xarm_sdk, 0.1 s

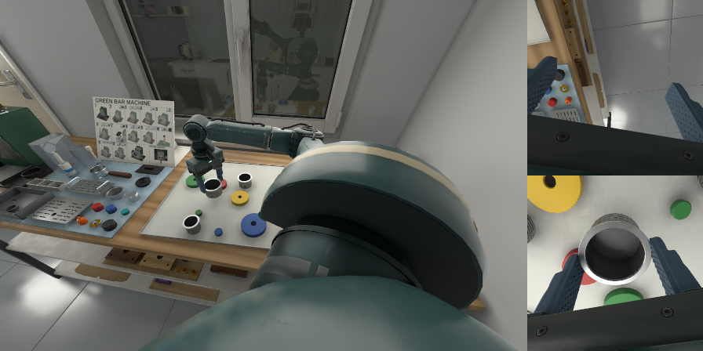R 462 -380 95, 1 0 -100, 12 99 0, 67. L 480 31 352, 0 0 -100, 0 100 0, 110. Base. Head -60 40. Camera 72 -73 518, 38 -66 -64, -87 -50 0
right.set_servo_cartesian([462.3, -380.1, 94.7, -179.8, 0.5, 173.2])
right.set_gripper_position(519)
left.set_servo_cartesian([479.8, 31.4, 351.5, -180.0, 0.0, -180.0])
left.set_gripper_position(850)
base.move(0.0, 0.0, 0.0)
head.move(-59.9, 40.1)

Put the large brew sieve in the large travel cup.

right.set_servo_cartesian([426.9, -414.6, 124.7, -179.9, -0.2, 172.2])
right.set_gripper_position(438)
left.set_servo_cartesian([479.6, 31.3, 351.7, -180.0, 0.0, -180.0])
base.move(0.0, 0.1, 0.0)
